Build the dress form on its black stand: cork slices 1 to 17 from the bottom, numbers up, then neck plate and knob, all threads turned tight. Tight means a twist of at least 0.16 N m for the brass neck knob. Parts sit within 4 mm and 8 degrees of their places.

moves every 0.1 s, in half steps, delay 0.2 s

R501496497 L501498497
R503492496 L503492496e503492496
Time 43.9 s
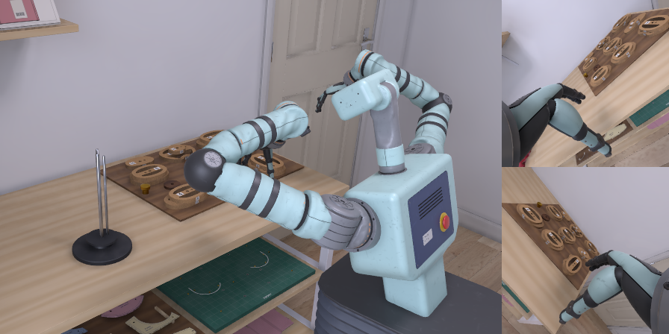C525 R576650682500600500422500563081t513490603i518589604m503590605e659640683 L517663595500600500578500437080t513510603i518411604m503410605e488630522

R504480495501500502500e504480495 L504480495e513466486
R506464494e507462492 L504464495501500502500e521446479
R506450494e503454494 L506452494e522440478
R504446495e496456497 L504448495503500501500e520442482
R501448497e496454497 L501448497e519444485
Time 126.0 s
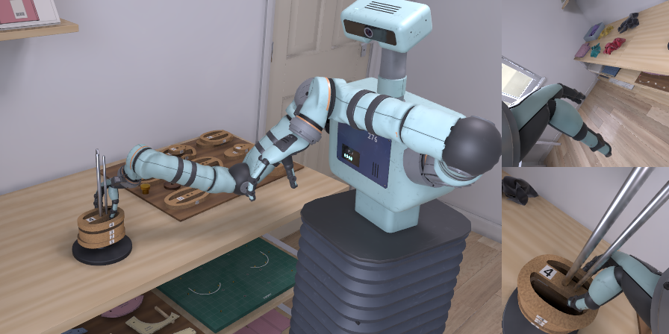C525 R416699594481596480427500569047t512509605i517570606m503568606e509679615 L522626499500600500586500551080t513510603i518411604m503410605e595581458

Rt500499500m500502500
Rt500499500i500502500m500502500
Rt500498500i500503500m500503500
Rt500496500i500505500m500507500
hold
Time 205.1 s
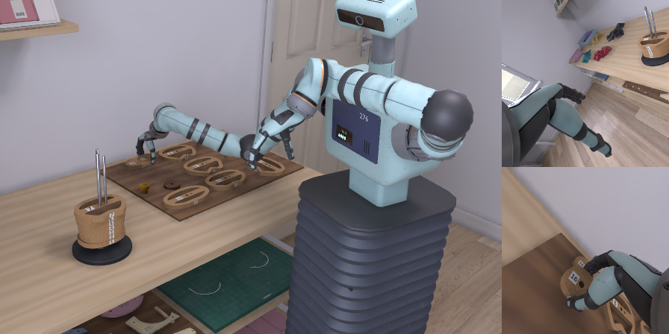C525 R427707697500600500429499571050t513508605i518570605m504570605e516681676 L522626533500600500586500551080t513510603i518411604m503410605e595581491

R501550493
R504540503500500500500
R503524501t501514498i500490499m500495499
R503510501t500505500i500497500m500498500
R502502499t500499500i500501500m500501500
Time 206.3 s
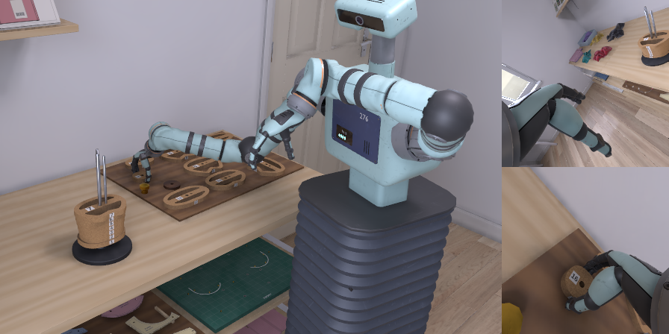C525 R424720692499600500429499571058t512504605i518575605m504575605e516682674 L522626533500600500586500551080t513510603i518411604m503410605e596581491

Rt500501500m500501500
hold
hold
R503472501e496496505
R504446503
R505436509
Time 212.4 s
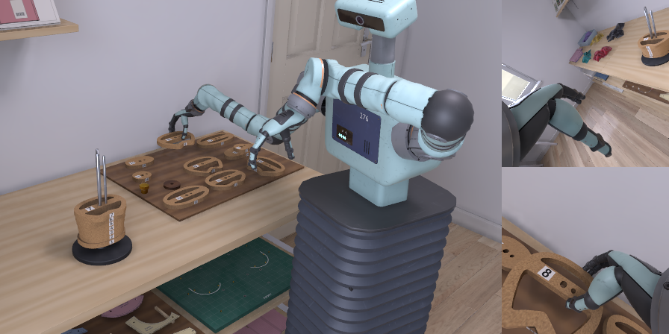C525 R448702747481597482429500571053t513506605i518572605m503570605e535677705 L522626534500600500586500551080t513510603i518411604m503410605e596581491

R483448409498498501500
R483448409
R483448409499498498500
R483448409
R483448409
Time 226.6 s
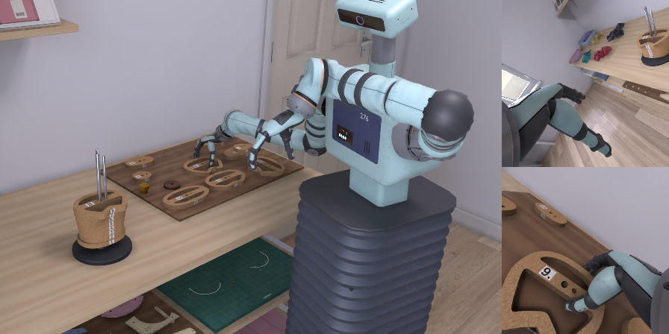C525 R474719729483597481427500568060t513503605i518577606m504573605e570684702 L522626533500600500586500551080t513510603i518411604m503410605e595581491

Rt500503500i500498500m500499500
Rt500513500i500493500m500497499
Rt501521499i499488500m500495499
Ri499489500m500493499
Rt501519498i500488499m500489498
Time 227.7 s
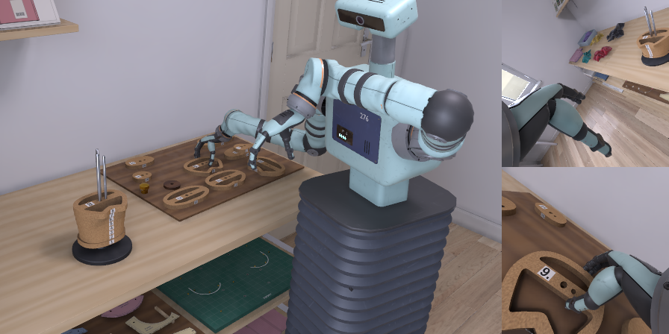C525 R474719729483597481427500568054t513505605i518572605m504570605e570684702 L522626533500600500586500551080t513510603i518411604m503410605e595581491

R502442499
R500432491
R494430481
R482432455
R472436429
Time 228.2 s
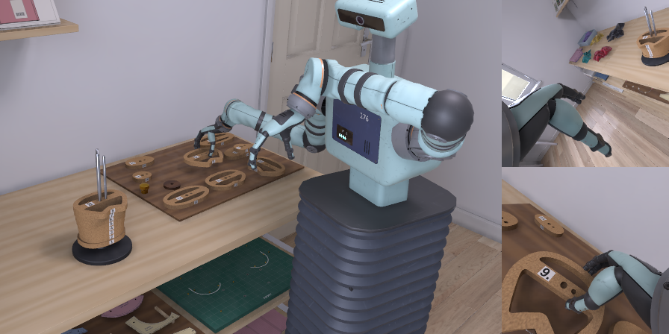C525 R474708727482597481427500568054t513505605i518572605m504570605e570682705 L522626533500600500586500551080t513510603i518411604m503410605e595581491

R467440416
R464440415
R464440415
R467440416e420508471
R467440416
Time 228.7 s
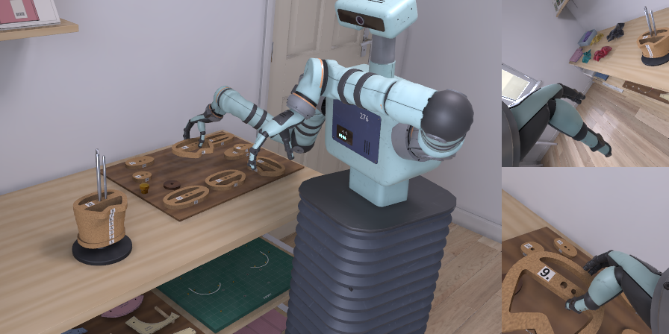C525 R465692707482597482427500568054t513505605i518572605m504570605e558683704 L522626533500600500586500551080t513510603i518411604m503410605e595581491

R466440414
R466440414
R466440414
R467440416
R467440416
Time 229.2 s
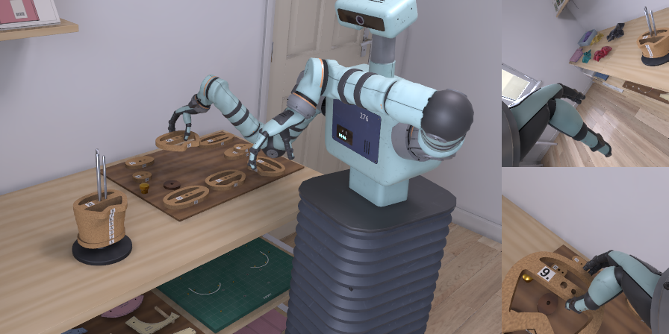C525 R455676684482597481427500568054t513505605i518572605m504570605e535684694 L522626533500600500586500551080t513510603i518411604m503410605e595581491

R467440416
R467438416
R467438416e438466368
R467440416e451456374
R467440416e458450400
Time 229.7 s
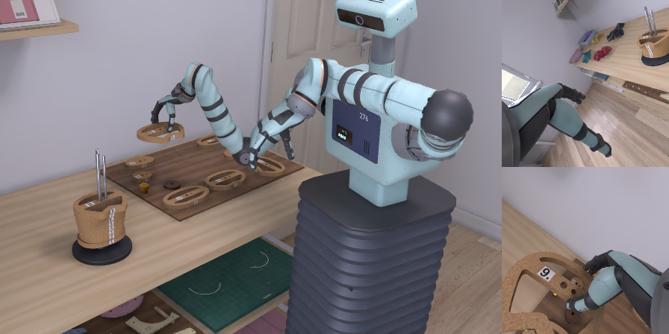C525 R445660661483597481427500568054t513505605i518572605m504570605e511680666 L522626533500600500586500551080t513510603i518411604m503410605e595581491

R467440416e463444417
R467442416e472442424
R464444415e477440430
R462452411499500503500e482442439
R462460407e482444455
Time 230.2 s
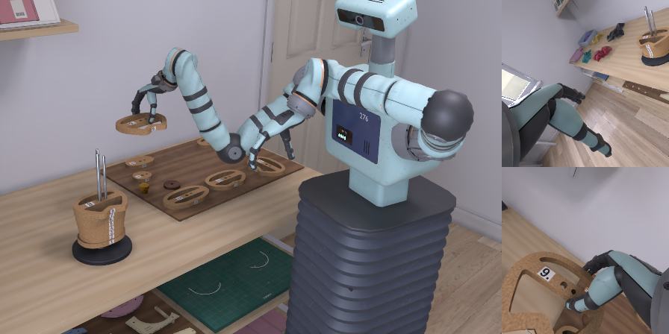C525 R435645637483597481427500568054t513505605i518572605m504570605e500666637 L522626533500600500586500551080t513510603i518411604m503410605e596581491

R461468405e481446470
R461474405e481444478
R461482405e481442483
R460490408
R466494423
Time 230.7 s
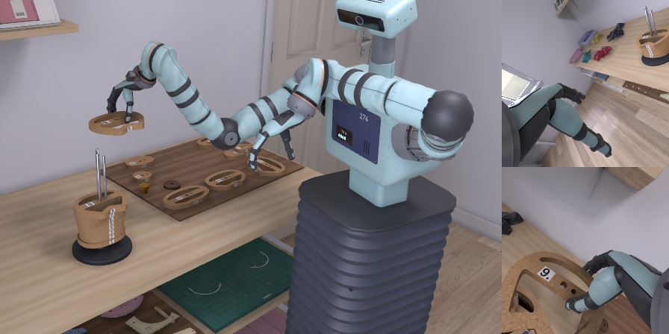C525 R423636610482597482427499568054t513505605i518572605m504570605e495649624 L522626533500600500586500551080t513510603i518411604m503410605e596581491

R474496441
R488498470
R497500495
hold
hold
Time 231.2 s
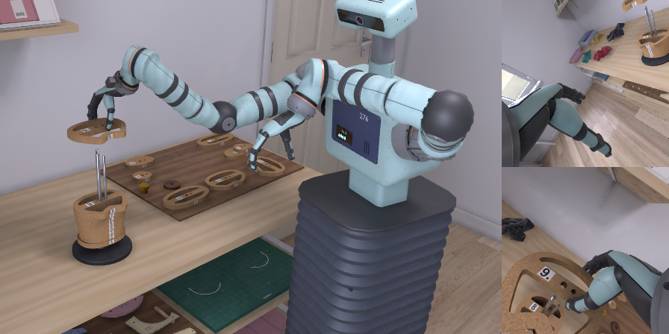C525 R416635594482597482427499568054t513505605i518572605m504570605e492636620 L522626533500600500586500551080t513510603i518411604m503410605e596581491

hold
hold
hold
hold
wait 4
R504518503500502500500
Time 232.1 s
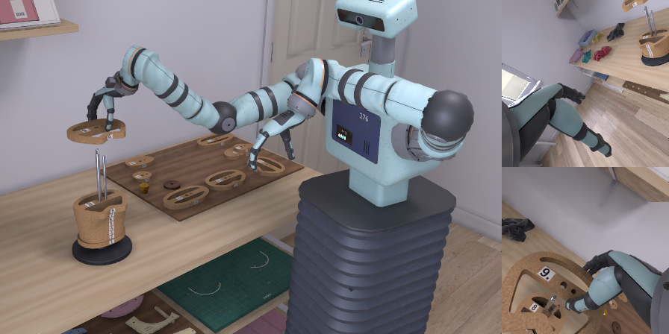C525 R416635594482597481427499568054t513505605i518572605m504570605e492636621 L522626533500600500586500551080t513510603i518411604m503410605e596581491

R502538503
R502542503
R502538503498502501500
R504528503
R504518503t502521498i499490500m500491499
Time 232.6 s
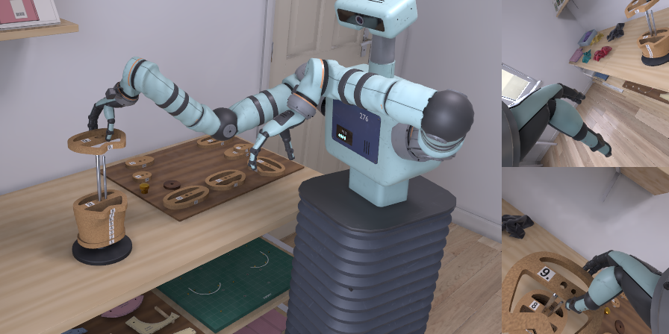C525 R416643595482597481428499569054t513505605i518572605m504570605e493641622 L522626533500600500586500551080t513510603i518411604m503410605e596581491

R504514503
R504512503
R504512503
R501510502
R500504500
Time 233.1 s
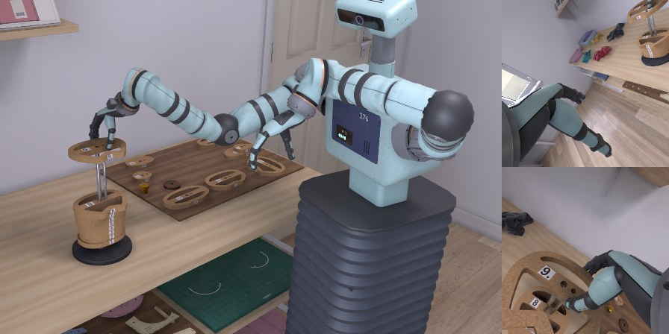C525 R416649595481596481428500569054t514505605i517573606m503571605e494646623 L523626533500600500586500551080t513510603i518411604m503410605e596581491

R501502502
R501504502t500520498
R501506502
R501504502e495500507
hold
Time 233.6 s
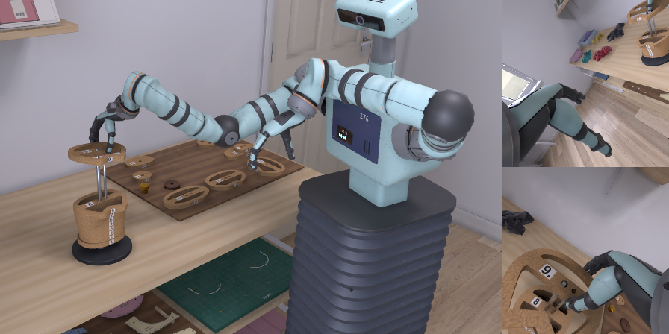C525 R416651594481596481428500569054t514505605i517573606m503570606e495647623 L523626533500600500586500551080t513510603i518411604m503410605e596581491

hold
hold
hold
hold
R502496503
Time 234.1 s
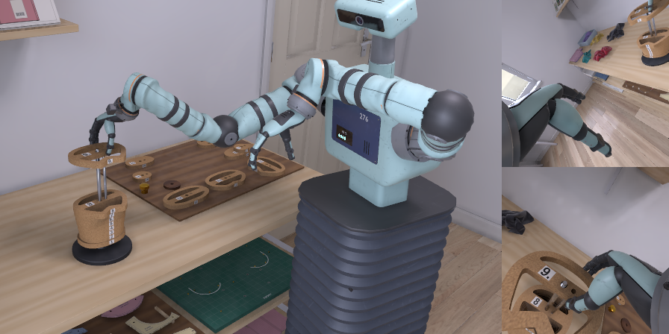C525 R416652594481596481428500569054t513505605i517572606m503570606e494647624 L523626533500600500586500551080t513510603i518411604m503410605e596581491

hold
hold
R502508503500498500500
R502522503502498499500
R501544502t499520498
R501564502
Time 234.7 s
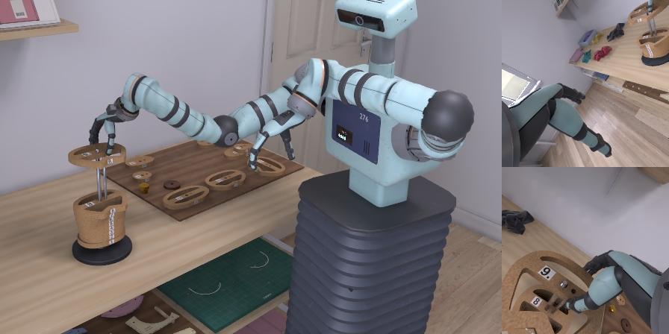C525 R416652595481596481428500569054t513505605i517572606m503570606e494648625 L523626533500600500586500551080t513510603i518411604m503410605e596581491

R502582503
R502590503
R502582503e506530524
R502568503e504520520
R502546503
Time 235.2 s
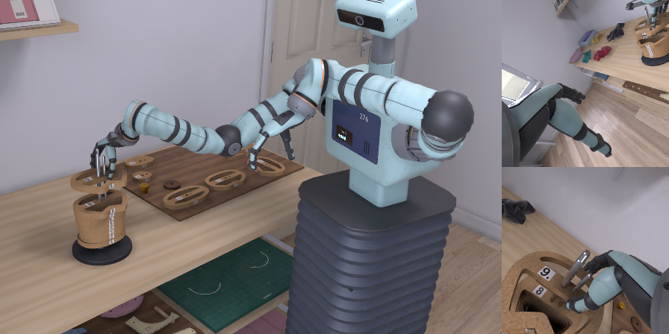C525 R416671594482597482427499569054t512505605i517572606m503570606e497657628 L522626533500600500586500551080t513510603i518411604m503410605e596581491

R502526503t500516499i500492500m500493499
R502512503t500505500i500497500m500498500
R502502503t500499500i500501500m500501500
Rt500499500
Rt499499500i500502500m500502500
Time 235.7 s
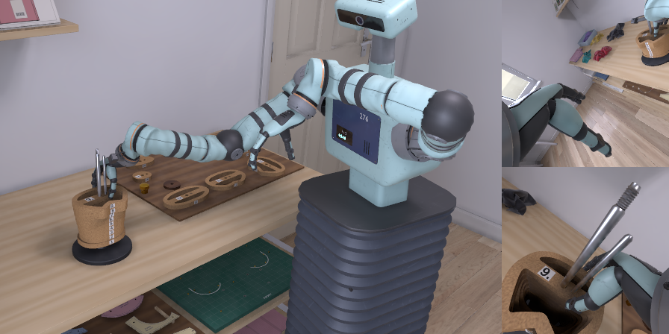C525 R416683594482597482427499569055t513504605i517572606m503570606e499661632 L523626533500600500586500551080t513510603i518411604m503410605e596581491

Rt499498500i500503500m500503500
Rt500496500i500505500m500506500
Ri500503500m500507500
Rt500499500i500502500
R504484503
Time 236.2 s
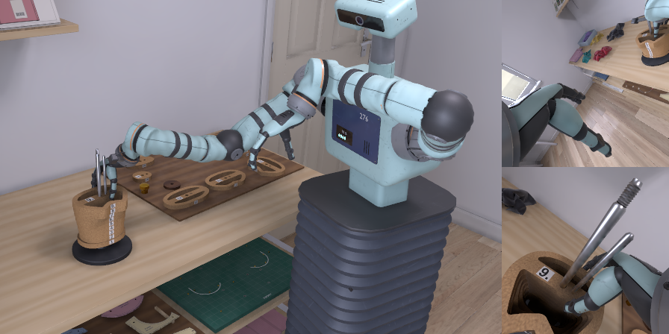C525 R416684595482597482427499569063t512500604i517576606m503574606e499661632 L522626533500600500586500551080t513510603i518411604m503410605e596581491

R504466503t500501500
R515464515i500501500
R533472534
R552482553
R568488570e542562530
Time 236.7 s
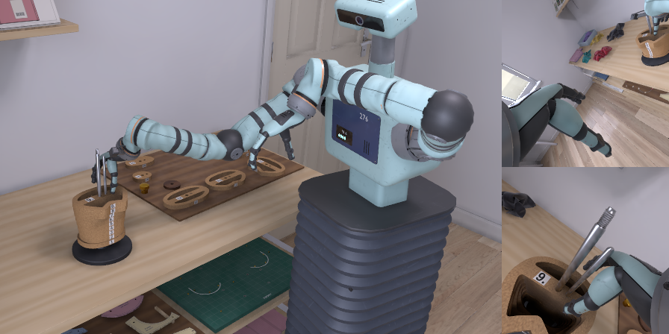C525 R417679596482597482427499569067t513499604i517578606m503579606e499661631 L522626533500600500586500551080t513510603i518411604m503410605e596581491

R575492582502506499500e549562530
R576496583502510499500t500501500i500502499
R573502583502514499500t500507500i500496499m500494499
R572508581501522497500t500512500i500490500m500489500
R572512581501528497500t500512500i500488500m500488500e556538506
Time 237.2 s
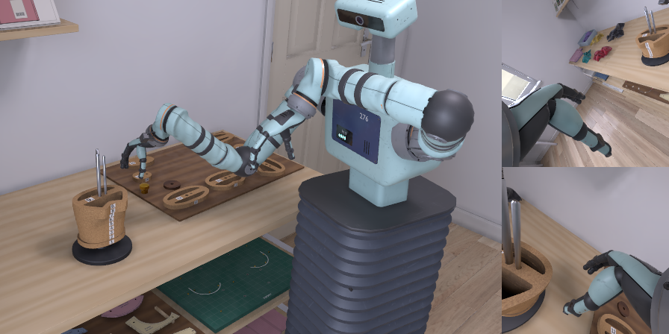C525 R432676612481596482429499570067t513499604i518579606m503579606e511677638 L523626533500600500586500551080t513510603i518411604m503410605e596581491

R572516584502532499500t500511500i500488500m500488500
R570518585502536499500t500502500i500495500m500496500
R569520583501538497500t500505500i500497500m500498500
R570520585501538497500t500501500i500498500m500497500e552524512
R572520584502536499500t500504500i500495500m500495500e548524528
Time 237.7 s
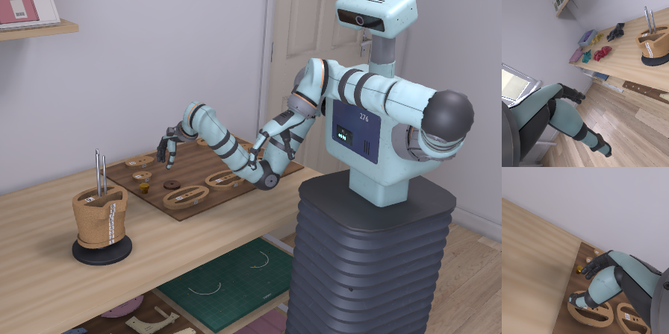C525 R453680637477596487450500587039t513513605i517565605m503564605e528688640 L522626533500600500586500551080t513510603i518411604m503410605e596581491

R569520583502536499500t500501500i500498500m500499500e546522534
R569520583502538499500t501510498i500494499m500497499e545518532
R569518583500538500500t500502500i500499500m500499500e544516533
R570520585499538498500t500504499i500497499m500497499e544514533
R567520584501538497500t500509498i500493499m500496499e546510525
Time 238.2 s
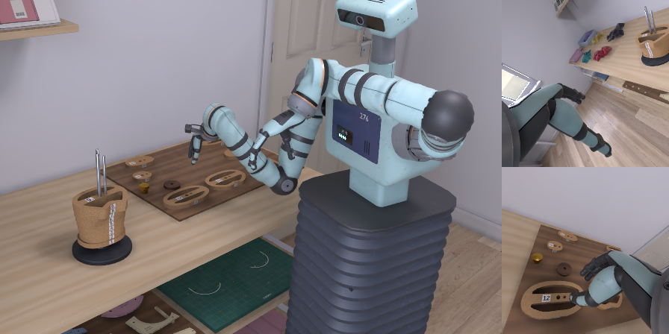C525 R472685660474596496482500598031t513518604i517561605m503561605e542694647 L522626533500600500586500551080t513510603i518411604m503410605e596581491

R567518584502536499500t500498500i500501500m500501500e547506519
R569518583500536500500m500502501e547506519
R571520582500538500500m500502501e545506523
R572520581502536499500e545502523
R574518580502536499500t500499501e546500520
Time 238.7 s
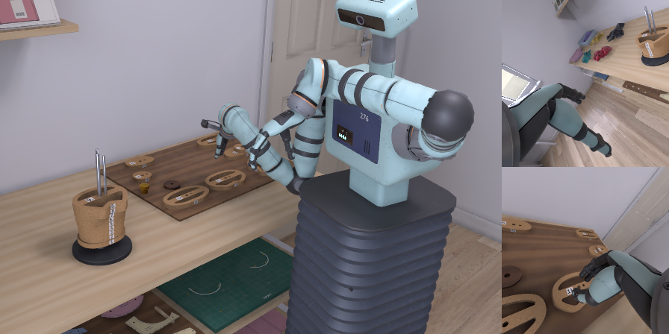C525 R490691683474596504516500599025t513521604i517558605m503560605e555697654 L523626533500600500586500551080t513510603i518411604m503410605e595581491

R576516575500536500500e546498525
R578518574499534498500e549496526
R581518572500532500500e550494520
R584516568502532499500e554492523
R580516561502528499500e558488530
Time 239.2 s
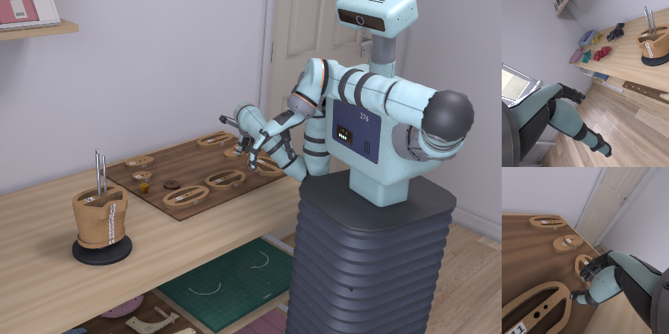C525 R511697705477597512548501588029t513518605i517560605m503560605e568697661 L522626533500600500586500551080t513510603i518411604m503410605e595581491

R570520552500524500500e564482537
R554524543500518500500e564476545
R539524533499510498500e558474548
R529524527500504500500e555470550
R524526523500502500500e552466549
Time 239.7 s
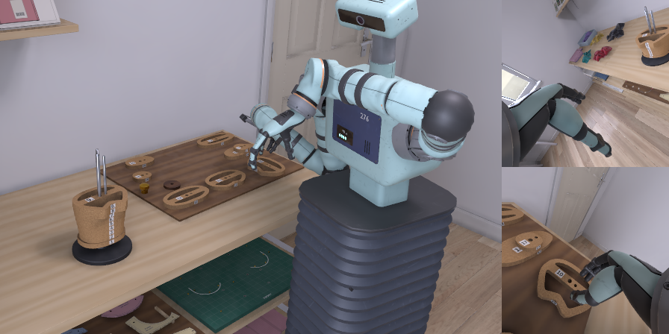C525 R530703720480597517568500574029t513518605i517560605m503560605e585693670 L523626533500600500586500551080t513510603i518411604m503410605e595581491

R518518515e537472537
R508506507e515488515
R504500503
hold
hold
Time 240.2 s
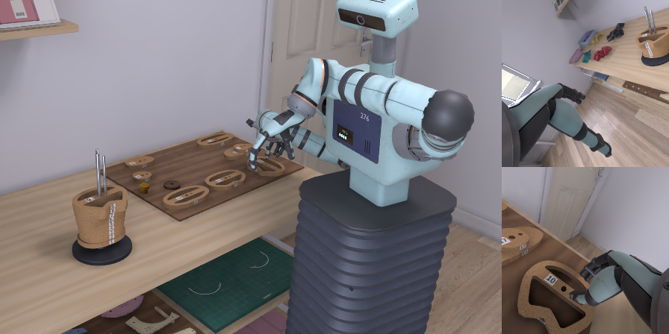C525 R535709726481597518570500572029t513518605i517560605m503560605e596686681 L522626533500600500586500551080t513510603i518411604m503410605e595581491

hold
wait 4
R499498498
hold
hold
hold
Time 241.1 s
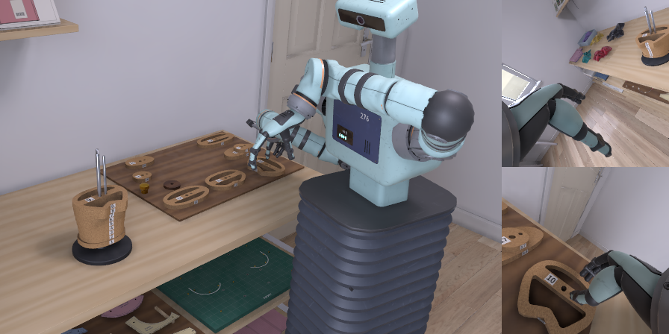C525 R535709725481597518569500572029t513518605i517560605m503560605e596686680 L522626533500600500586500551080t513510603i518411604m503410605e595581491

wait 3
R503518496500502500500
R504538491500504500500
R502536492500504500500
R503526496t500503500i500499501m500498500
R502520499t500504499i500499500m500499500
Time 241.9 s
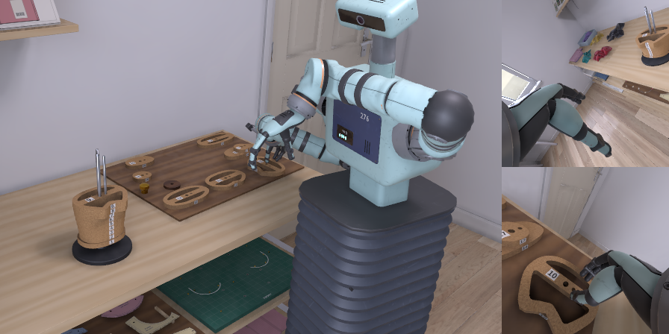C525 R535713724482597518571500571029t513518605i517560605m503560605e597685681 L522626533500600500586500551080t513510603i518411604m503410605e595581491

R503516501t500510498i500495499m500497499
R503508501t500502500i500498500m500499500
Rt500506499i500496500m500498500
Rt501513496i500492498m500496499
Rt502519493i500489496m500494498
